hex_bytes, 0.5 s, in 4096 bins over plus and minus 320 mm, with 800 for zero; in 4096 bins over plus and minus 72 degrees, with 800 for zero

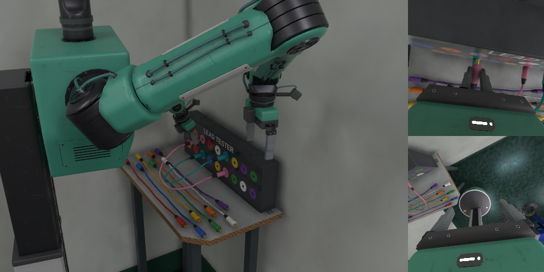R 150 517 1049, 0 100 0, 31 0 -95, 110. L -45 799 1667, 36 91 20, 51 0 -86, 18. Base. Camera 1738, 0 42 91, 100 0 0

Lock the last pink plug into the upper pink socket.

8037FF80180080080000081B7FB80E8097CD804FFF7FE800801
